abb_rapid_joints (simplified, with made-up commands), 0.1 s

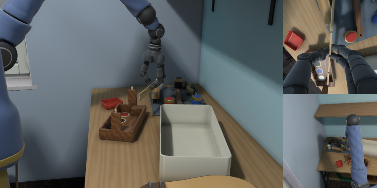R joints 11 147 -111 110 6 39 -133, -106 -884 150, 8 3 -100, -87 -49 -9, 0, tips 0 -10 175, 15 10 177, -15 10 177. Torso joints 546. Base. Camera -1210 -3 616, 76 -56 -34, -60 -80 -1
MoveAbsJ [10.8,147.3,-110.9,109.8,6.0,38.7,-133.1], v10, fine, tool0;
g_MoveTo 0.0;
Set_thumb [0.0,-10.1,175.2];
Set_index [15.2,9.9,177.1];
Set_middle [-15.2,9.9,177.1];
Set_torso [545.9];
Set_base [0.0,0.0,0.0];

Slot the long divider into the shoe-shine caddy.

MoveAbsJ [4.9,147.3,-116.3,115.3,15.9,35.3,-128.7], v300, fine, tool0;
Set_thumb [0.0,17.1,159.3];
Set_index [15.2,-12.4,165.8];
Set_middle [-15.2,-12.4,165.8];
Set_base [0.0,0.1,0.0];
